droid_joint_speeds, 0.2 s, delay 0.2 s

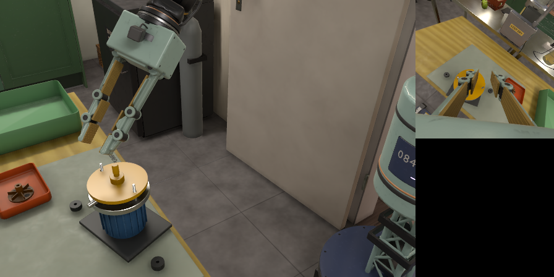R joints 26 36 112 97 27 31, 884 -246 247, 66 18 -73, 48 -85 22, 40. Torso joints 162. Camera 1039 391 671, -44 -70 -57, -84 54 0

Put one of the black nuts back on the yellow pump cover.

[-0.02, 0.13, -0.38, -1.33, 0.00, 0.35, 0.77, 0.000]
